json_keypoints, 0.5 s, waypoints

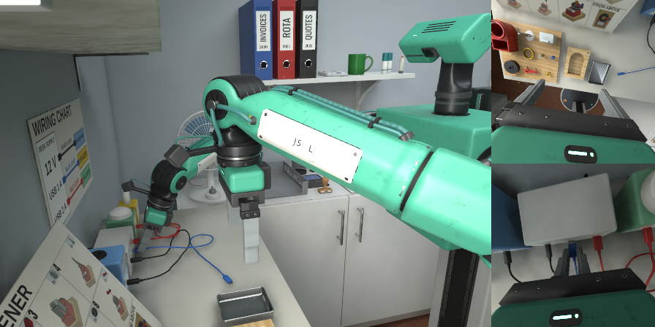R 815 -180 47, 43 1 -90, 0 -100 -2, 15. L 622 213 257, 0 0 -100, 0 -100 0, 110. Base. Camera 720 684 523, -21 -93 -29, -97 23 -3
{"right": {"points": [762.6, -181.9, 154.9, 814.6, -162.9, 47.0, 814.5, -197.8, 46.4]}, "left": {"points": [622.0, 213.1, 377.5, 621.9, 148.1, 257.5, 621.7, 278.1, 257.5]}, "base": [0.0, 0.0, 0.000]}

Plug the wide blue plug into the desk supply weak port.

{"right": {"points": [776.8, -181.3, 154.7, 829.1, -169.6, 46.9, 829.1, -189.9, 46.6]}, "left": {"points": [622.4, 213.2, 376.8, 622.1, 148.4, 256.8, 622.0, 278.4, 256.9]}, "base": [-0.1, 0.6, 0.001]}
